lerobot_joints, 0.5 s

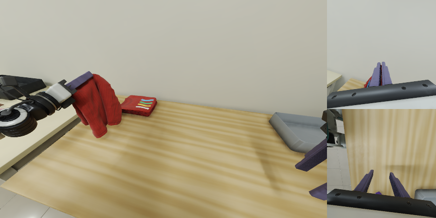R joints 116 70 -100 117 104 -99 -34, 376 -320 141, 0 0 -100, 99 -15 0, 60. L joints 93 106 -99 129 -32 -28 -35, 523 442 303, 99 1 14, -6 -87 48, 5. Torso joints 275. Base. Head 14 36. Camera 155 22 460, 79 20 -58, 25 -97 0
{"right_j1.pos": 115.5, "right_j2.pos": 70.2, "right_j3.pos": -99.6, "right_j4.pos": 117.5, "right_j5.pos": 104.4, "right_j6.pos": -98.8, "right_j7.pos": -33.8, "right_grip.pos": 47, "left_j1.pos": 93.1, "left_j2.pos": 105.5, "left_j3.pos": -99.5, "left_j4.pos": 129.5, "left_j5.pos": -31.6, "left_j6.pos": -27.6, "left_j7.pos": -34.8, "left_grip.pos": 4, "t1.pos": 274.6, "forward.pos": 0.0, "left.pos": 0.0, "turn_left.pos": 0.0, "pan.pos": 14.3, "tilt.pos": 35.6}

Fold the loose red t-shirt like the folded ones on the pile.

{"right_j1.pos": 115.5, "right_j2.pos": 70.2, "right_j3.pos": -99.6, "right_j4.pos": 117.5, "right_j5.pos": 104.4, "right_j6.pos": -98.9, "right_j7.pos": -33.8, "right_grip.pos": 47, "left_j1.pos": 91.6, "left_j2.pos": 109.2, "left_j3.pos": -103.2, "left_j4.pos": 133.7, "left_j5.pos": -38.0, "left_j6.pos": -29.3, "left_j7.pos": -33.8, "left_grip.pos": 0, "t1.pos": 274.5, "forward.pos": 0.0, "left.pos": 0.0, "turn_left.pos": 0.0, "pan.pos": 14.3, "tilt.pos": 35.6}
